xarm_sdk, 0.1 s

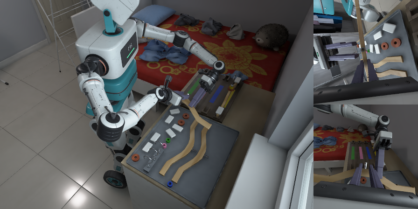R 441 -3 981, 41 73 -54, 87 -49 -1, 26. L 491 -31 943, -41 -73 -55, 27 48 -83, 13. Base. Camera 553 -875 1772, -21 68 -70, 96 28 -2
right.set_servo_cartesian([440.5, -2.5, 981.2, -179.3, -57.1, 60.0])
right.set_gripper_position(173)
left.set_servo_cartesian([491.1, -30.9, 942.7, -123.5, 0.1, 150.8])
left.set_gripper_position(89)
base.move(0.0, 0.0, 0.0)

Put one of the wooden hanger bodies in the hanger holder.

right.set_servo_cartesian([436.0, -19.3, 989.2, -178.4, -56.6, 58.3])
left.set_servo_cartesian([497.5, -15.4, 946.1, -126.1, 2.0, 147.3])
left.set_gripper_position(0)
base.move(0.0, 0.1, 0.0)
